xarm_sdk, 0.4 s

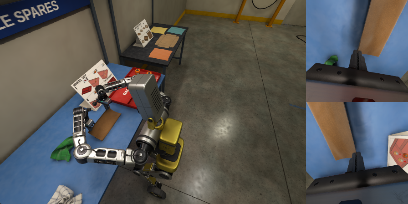R 521 -102 79, 0 0 -100, 100 1 0, 2. L 522 120 78, -1 -1 -100, -100 0 1, 2. Base. Camera -131 475 1005, 25 -63 -74, -93 -37 0
right.set_servo_cartesian([521.3, -101.5, 79.0, -179.9, -0.1, 90.3])
right.set_gripper_position(13)
left.set_servo_cartesian([522.1, 119.9, 77.9, 179.5, -0.3, -90.0])
left.set_gripper_position(14)
base.move(0.0, 0.0, 0.0)

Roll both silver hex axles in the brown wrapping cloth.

right.set_servo_cartesian([536.0, -102.4, 77.8, -180.1, 0.2, 90.2])
right.set_gripper_position(0)
left.set_servo_cartesian([535.7, 120.1, 75.7, 179.8, -0.1, -90.0])
left.set_gripper_position(0)
